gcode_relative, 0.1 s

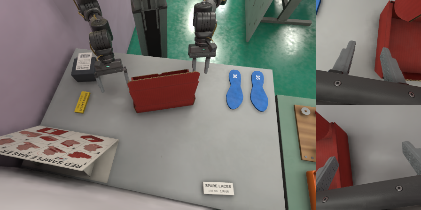R 449 -226 122, 60 2 -80, 3 -100 0, 110. L 436 173 125, 52 -7 -85, -12 -99 2, 44. Base. Camera 866 -50 798, -40 1 -92, 15 99 -6

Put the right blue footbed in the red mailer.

T2 G91 G1 X2.1 Y22.8 Z0.0 A2.7 B0.9 C-0.2 S61.7
